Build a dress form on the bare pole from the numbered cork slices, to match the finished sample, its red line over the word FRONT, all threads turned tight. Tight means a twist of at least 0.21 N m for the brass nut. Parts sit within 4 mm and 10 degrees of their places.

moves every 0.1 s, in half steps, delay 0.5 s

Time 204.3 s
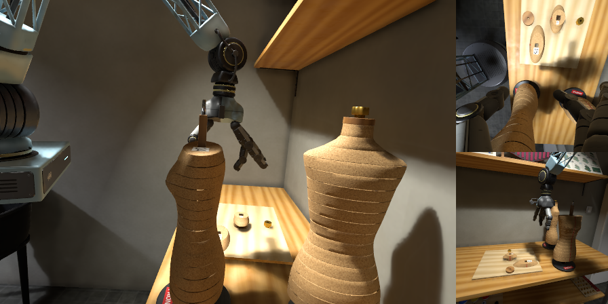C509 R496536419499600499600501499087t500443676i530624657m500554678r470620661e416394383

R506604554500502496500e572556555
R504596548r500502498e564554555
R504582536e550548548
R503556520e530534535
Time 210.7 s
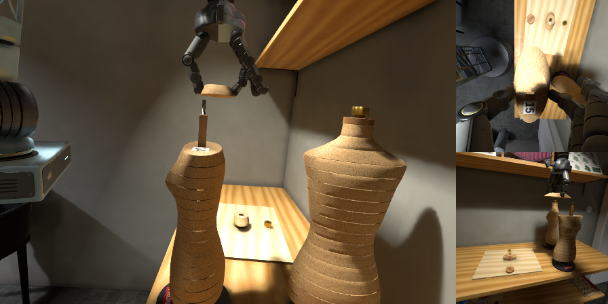C509 R492484397503600501600497504061t500456675i530595676m500541678r470603673e380384390

R500500500
hold
hold
R500524500
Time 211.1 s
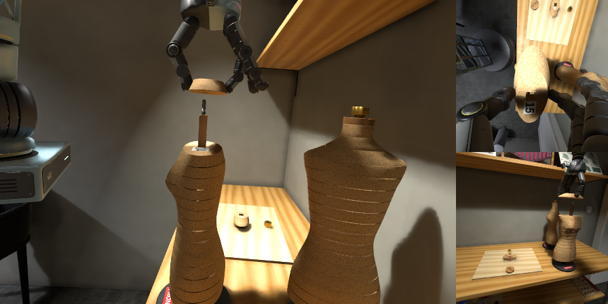C509 R489484377503600501600497505061t500456675i530595676m500541678r470603674e377384389

R500548502
R500558502
R498548500
R498542500
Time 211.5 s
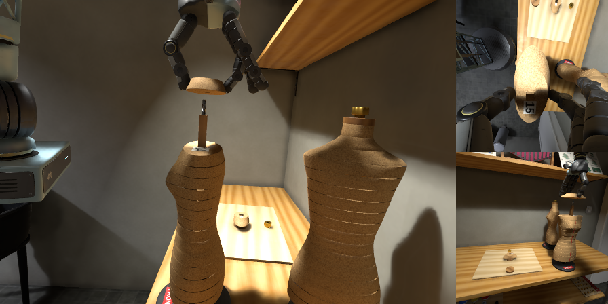C509 R489484375503600500600497505061t500456675i530595676m500541678r470603674e377384389

R498546500
R500552500
R500558500
R500554500e521504481
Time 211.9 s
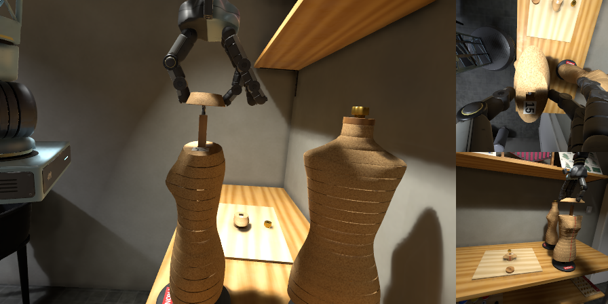C509 R489492375502600500600498505061t500456675i530595676m500541678r470603673e380384388

R500548500t500519496m500471492r500504497
R498530500t500507499m500490498r500502499
R498516502t500499500m500500501r500501500
R500506502m500501500
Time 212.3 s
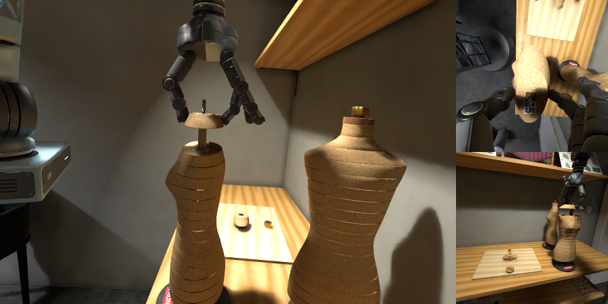C509 R489502375502600500600498505061t500456675i530595676m500541678r470603673e383385386

R500504500500498500500t500499500
Rt500499500r500499500
Rt500497500i500505497m500502500r500504498
Rt500493500i500513493m500506500r500510493
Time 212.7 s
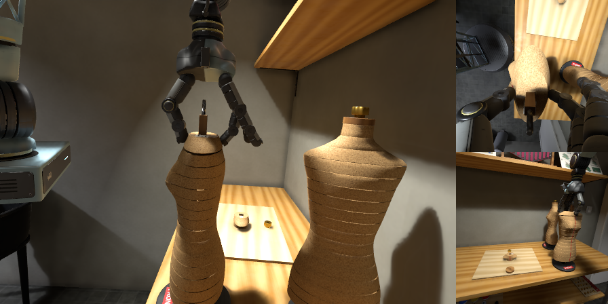C509 R489511375502600500600498505062t500456675i530595676m500541678r470602674e387386383

R500500500t500490500i500517491m500510500r500515490
Rt500493500i500516490m500508500r500515489
R500494500t500497500i500514490m500503500r500512491
R500478500i500512491r500507494
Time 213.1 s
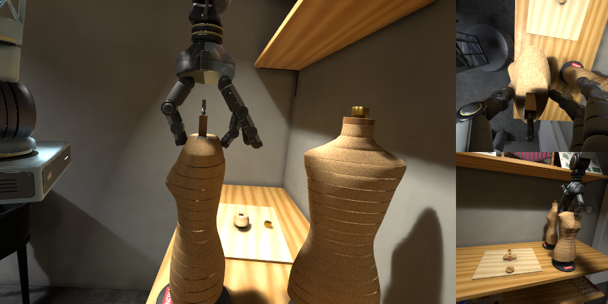C509 R489512375503600500600497506067t500453675i530595676m500544678r470602674e388386383

R500454500t500502500i500510492m500498500r500505495
R500424500t500501500m500499500r500504496
R502406502t500507500i500501500m500491499r500502498
R507410522t500502500i500501499m500499500r500504496
